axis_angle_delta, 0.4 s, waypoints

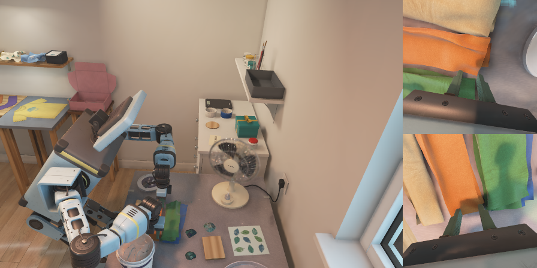R 440 -258 26, -2 10 -99, 100 0 -2, 38. L 457 -49 32, 0 1 -100, 0 100 1, 33. Base. Camera 631 -1145 1129, 0 86 -52, 100 3 6

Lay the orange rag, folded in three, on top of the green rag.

right position: 0.0 0.0 -0.8
left position: -0.3 -0.3 -1.5; rotation: -0.05 0.03 -1.00 0.1
base: 0.0 0.0 0.0
